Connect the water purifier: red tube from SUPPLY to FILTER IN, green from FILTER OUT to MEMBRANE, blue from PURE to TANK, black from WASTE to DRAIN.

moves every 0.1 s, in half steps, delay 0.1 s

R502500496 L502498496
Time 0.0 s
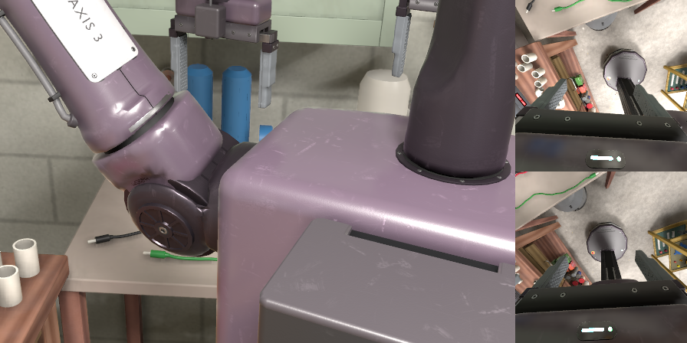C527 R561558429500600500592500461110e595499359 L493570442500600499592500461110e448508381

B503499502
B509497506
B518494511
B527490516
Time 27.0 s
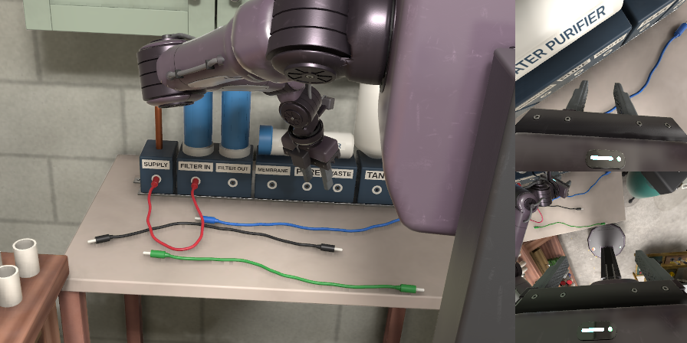C527 R575528488500600500599500486110e626470429 L544653546527591531575500434041e474571470

L610500492500526500500
L610498492500528500500
L612498492500528500500
L612498494500526500500
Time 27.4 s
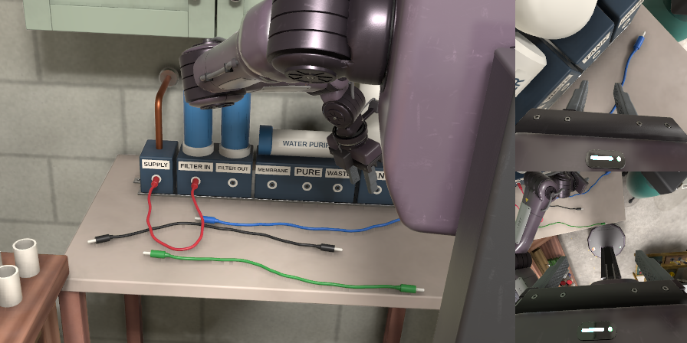C527 R575528488500600500599500486110e626470429 L565653545533591525561500421041e488574478

L610500492500526502500
L606502492500526500500e595490530
L590516492500530500500
L568530494500532500500
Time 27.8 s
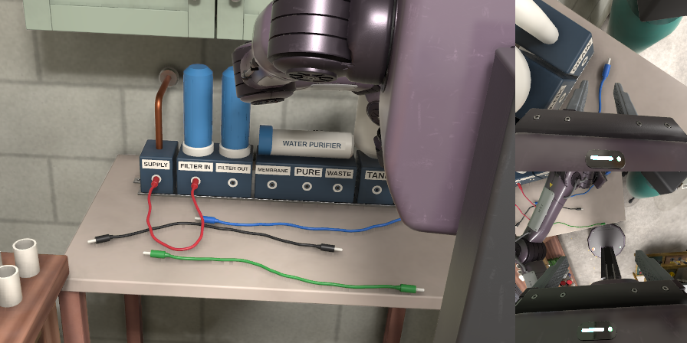C527 R575528488500600500599500486110e626470429 L592654544537591517541500409041e507574485

L537534493500526500500
L512526495502516500500
L500514496
L498504496500502500500
